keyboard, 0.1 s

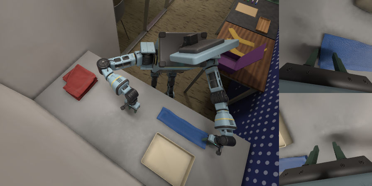R -18 971 307, 2 98 -18, -81 12 57, 46. L 596 1094 80, -18 98 4, -84 -17 51, 47. Base. Camera 1907, 3 90 43, 100 -4 0

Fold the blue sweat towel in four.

R> a4 q1 L> f1 w1
